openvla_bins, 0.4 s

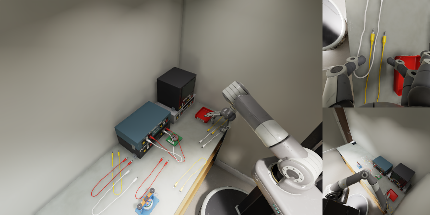R 454 143 1304, -44 70 56, -70 -66 28, 59, tips 0 -42 174, 30 119 161, 0 41 176, -30 118 162. Base. Camera 1017, -1 -75 -67

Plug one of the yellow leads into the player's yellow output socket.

128 125 125 128 128 128 152 128 117 129 128 130 126 128 139 129 128 130 127 128 128 128
